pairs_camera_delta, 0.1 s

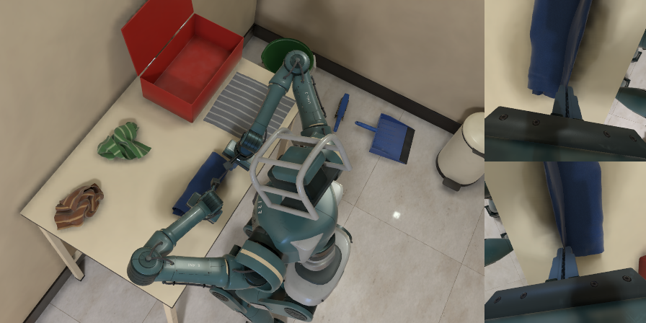R -41 17 1936, -34 40 85, -82 -56 -7, 3. L -148 174 1847, -25 23 94, 81 58 7, 2. Base. Camera 1758, 7 -47 -88

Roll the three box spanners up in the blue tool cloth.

R: position x=+0 y=+0 z=+1 rotation rx=-0.3 ry=+0.5 rz=-0.3 grip=+3 | L: position x=+0 y=+1 z=+1 rotation rx=-0.6 ry=+0.5 rz=-0.4 grip=+3 | base forward=+0 left=+0 turn_left=+0.0
